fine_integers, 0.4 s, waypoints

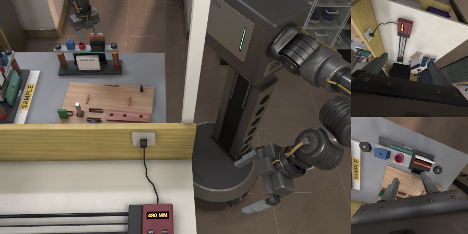R 435 -502 231, -1 -3 -100, -100 6 1, 58. L 499 454 468, 47 -33 -82, 57 82 0, 110. Base. Camera 867 605 1226, -38 -44 -81, -79 61 4
43535,-50190,23089,21322,-22676,263,5833,49914,45418,46794,7671,24317,-2448,11000,0,0,0

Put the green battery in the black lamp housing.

49715,-46472,20731,27312,-14898,888,5385,49853,45410,46828,7674,24309,-2454,11000,-2,1,-3
